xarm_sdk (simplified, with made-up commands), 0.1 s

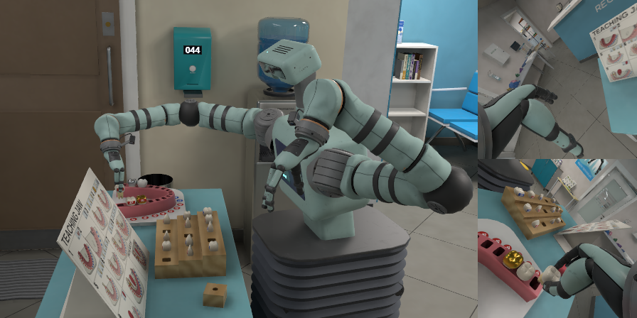R 574 -296 116, -1 1 -100, -7 100 1, 14, tips 13 20 104, 13 56 105, 6 38 52. L 318 447 361, 0 -1 -100, -86 -50 0, 81, tips 13 10 103, 18 -89 104, 3 -90 105. Base. Camera 669 1290 736, -28 -91 -32, -96 29 3
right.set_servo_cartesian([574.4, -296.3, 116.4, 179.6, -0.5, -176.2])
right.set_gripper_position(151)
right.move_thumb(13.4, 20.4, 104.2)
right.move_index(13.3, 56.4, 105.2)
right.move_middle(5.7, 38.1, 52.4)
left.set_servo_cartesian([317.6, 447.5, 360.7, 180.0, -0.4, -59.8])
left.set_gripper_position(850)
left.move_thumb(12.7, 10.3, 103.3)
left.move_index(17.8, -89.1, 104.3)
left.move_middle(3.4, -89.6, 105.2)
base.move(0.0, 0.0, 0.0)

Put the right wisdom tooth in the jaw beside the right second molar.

right.set_servo_cartesian([576.3, -297.2, 102.7, 180.1, -0.1, -177.7])
right.set_gripper_position(0)
right.move_thumb(13.9, 34.0, 101.2)
right.move_index(15.0, 42.5, 101.3)
right.move_middle(5.7, 38.2, 52.3)
left.set_servo_cartesian([317.9, 448.0, 360.4, 179.9, -0.4, -59.8])
base.move(0.2, 0.0, 0.0)
